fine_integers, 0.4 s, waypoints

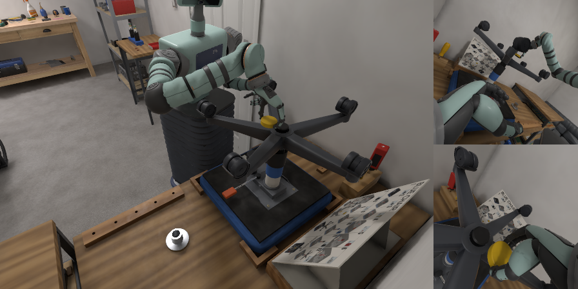R 553 -231 430, -5 -2 -100, 99 -10 -5, 45, tips 13 10 104, 17 69 105, 3 68 105. L 269 102 268, -42 -90 -8, -91 42 0, 50, tips 12 -8 105, 18 -71 105, 3 -70 105. Base. Camera 822 -799 839, -51 58 -64, 77 64 -3
55278,-23124,43010,-23154,-20935,879,4547,1309,1044,10436,1732,6879,10500,317,6823,10483,26857,10236,26772,9279,-14574,8495,4967,1245,-835,10454,1787,-7077,10543,322,-7049,10541,0,0,0

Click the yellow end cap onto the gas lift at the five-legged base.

58361,-18309,42006,-22568,-21875,-26,3055,1311,2443,10236,1763,5898,10413,337,6352,10402,26878,10264,26760,9274,-14569,8499,5021,1255,-835,10455,1765,-7121,10592,315,-7023,10477,4,1,4
